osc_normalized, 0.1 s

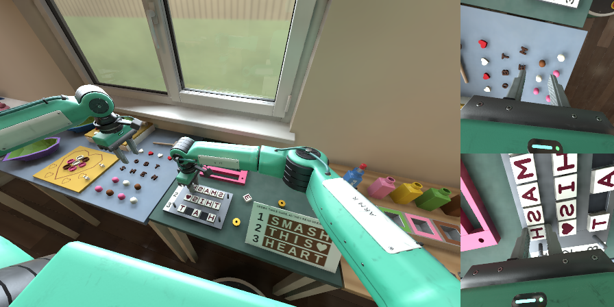R 472 258 28, -1 0 -100, -100 8 1, 27. L 446 469 191, 1 0 -100, -100 8 -1, 40. Base. Camera 135 22 584, 71 16 -69, 22 -97 0

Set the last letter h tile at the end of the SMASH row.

[0.000, 0.000, 0.000, 0.000, 0.000, 0.000, 0.69, 0.000, 0.000, 0.000, 0.000, 0.000, 0.000, 0.27, 0.000, 0.000, 0.000]
